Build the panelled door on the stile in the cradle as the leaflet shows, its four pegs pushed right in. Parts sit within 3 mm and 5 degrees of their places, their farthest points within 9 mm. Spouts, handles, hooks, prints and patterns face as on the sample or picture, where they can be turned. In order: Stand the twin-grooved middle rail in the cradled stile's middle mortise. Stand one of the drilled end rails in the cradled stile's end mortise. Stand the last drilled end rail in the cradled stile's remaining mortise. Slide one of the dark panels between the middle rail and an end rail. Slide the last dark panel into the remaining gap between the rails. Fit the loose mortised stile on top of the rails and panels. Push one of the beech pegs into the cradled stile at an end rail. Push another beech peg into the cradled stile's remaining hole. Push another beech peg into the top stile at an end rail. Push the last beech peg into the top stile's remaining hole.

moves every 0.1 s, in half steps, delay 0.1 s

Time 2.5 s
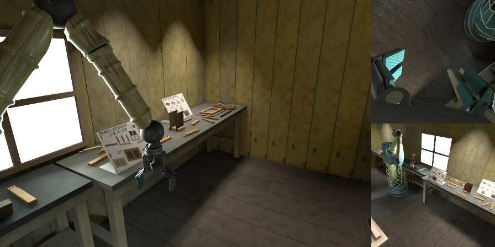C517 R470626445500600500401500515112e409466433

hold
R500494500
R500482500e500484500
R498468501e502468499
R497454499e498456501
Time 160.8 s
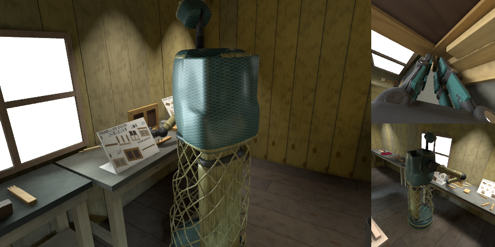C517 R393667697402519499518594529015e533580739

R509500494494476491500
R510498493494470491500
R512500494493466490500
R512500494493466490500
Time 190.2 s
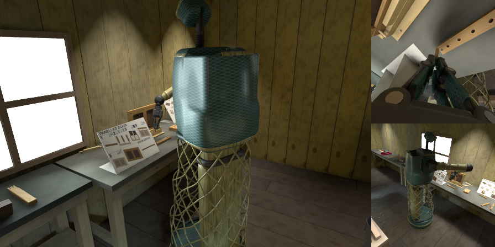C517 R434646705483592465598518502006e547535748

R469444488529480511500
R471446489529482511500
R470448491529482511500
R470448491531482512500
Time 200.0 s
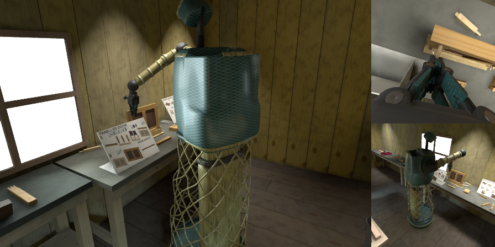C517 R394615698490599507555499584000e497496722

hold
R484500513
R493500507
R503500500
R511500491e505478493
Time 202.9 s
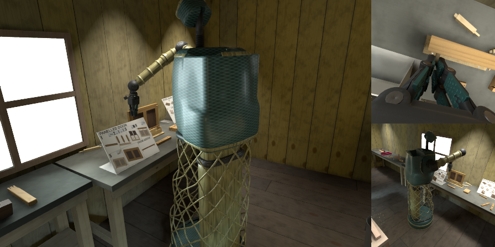C517 R394615698489599509555499584006e497493721

R509502494
R506502495
hold
hold
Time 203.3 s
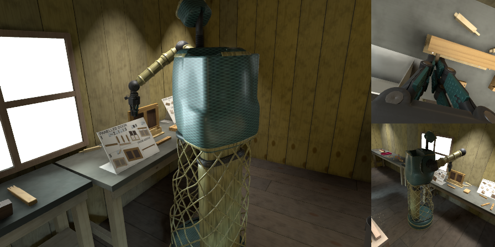C517 R395615697489599509555499584006e498492721

R500502500498500499515
hold
hold
hold
hold
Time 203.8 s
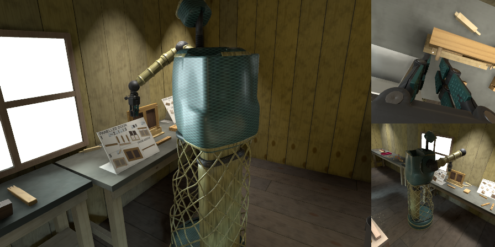C517 R395616697489599508555499584021e498493721

hold
hold
R500484500
R500464500
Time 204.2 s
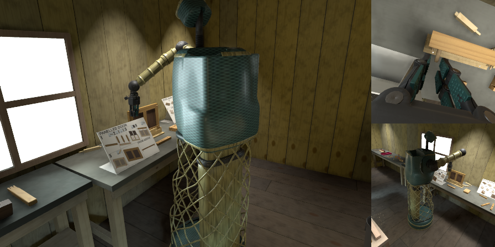C517 R395616697489599508555499584021e498493721

R505444511
R512438528498500499500
R521454559496502495500
R532478586494502491479
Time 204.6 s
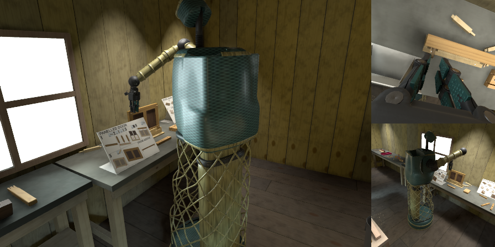C517 R396605699489599508555499584021e503488722

R537494600493500493500
R536498602493500493500
R536496594494500491500
R535498586496500492500
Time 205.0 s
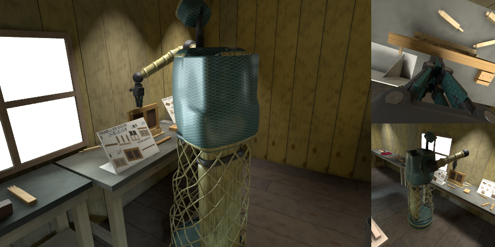C517 R403602720495600503555500583000e514492730

R526508567497500493500
R515522545498500496500
R506530519
R502528504
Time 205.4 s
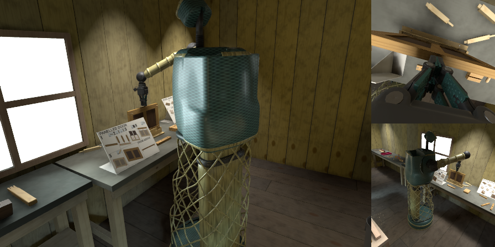C517 R409604735500600500555500583000e519497734

R502524497
R505526496
R505534496
R505538496
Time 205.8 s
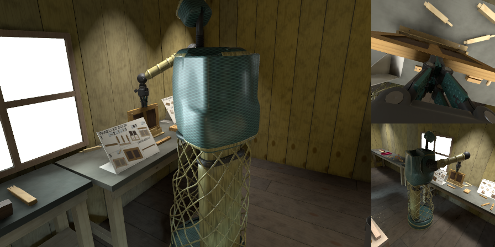C517 R410606735499600501555500583000e519498734

R505544496
R504546498
hold
hold
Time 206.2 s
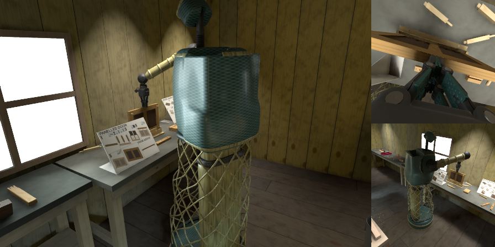C517 R411606735498600501555500583000e520498735

R500532500
R498516499
R498494499
R500472497
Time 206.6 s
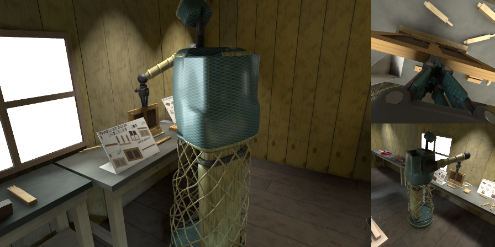C517 R411606735499600501555500583000e520498735

R500456497
R500458497
R500478497
hold
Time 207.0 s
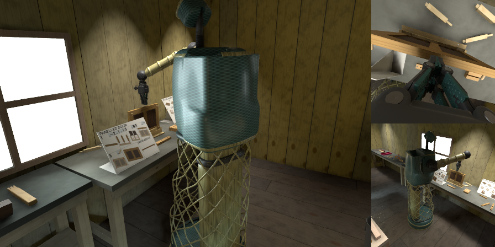C517 R410599734499600500555500583000e521494734

hold
hold
hold
hold
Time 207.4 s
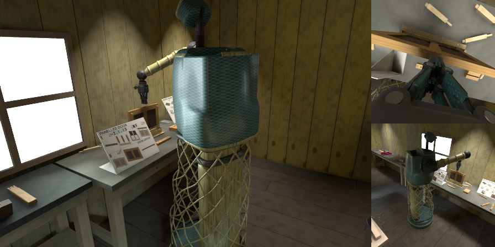C517 R410599735500600500555500583000e521494734

R512498494502500501540
R525494486504500505540
R545486475506500509540
R559482466508500513540
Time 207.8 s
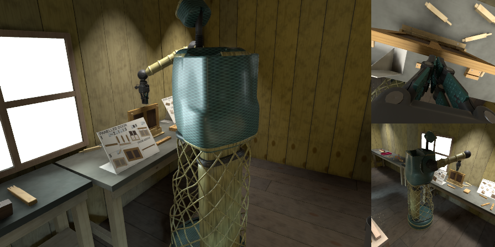C517 R413598733498600502555500583012e524492734

R571480459510500517523
R577480457510500517500
R573480459508500516500
R562482465508500513500
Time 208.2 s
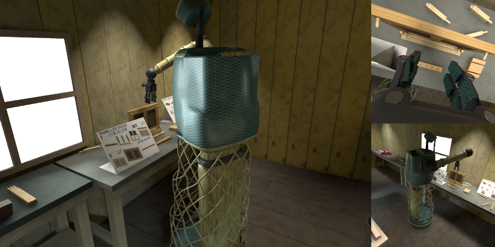C517 R427594725486599509555500583060e541481734

R543488474506500509500
R527494483504500505500
R513498492
hold
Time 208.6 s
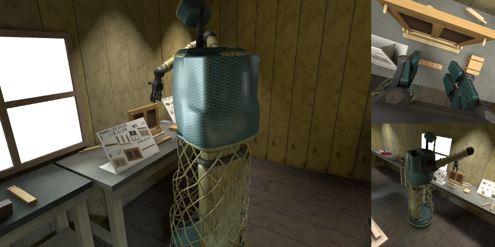C517 R438591719478597514555500583060e552475733

hold
hold
hold
hold
